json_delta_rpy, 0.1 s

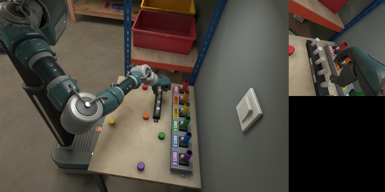R 562 -47 112, 21 -2 -98, 76 63 16, 38, tips 14 20 124, 23 73 125, 7 73 125, -10 40 66, -21 39 60. Base. Camera 442 -678 786, 4 66 -75, 100 2 7

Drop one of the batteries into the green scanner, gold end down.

{"arm": {"position": {"x": -1.2, "y": 1.6, "z": -3.2}, "rotation": {"roll": 0.5, "pitch": 2.5, "yaw": -2.8}}}
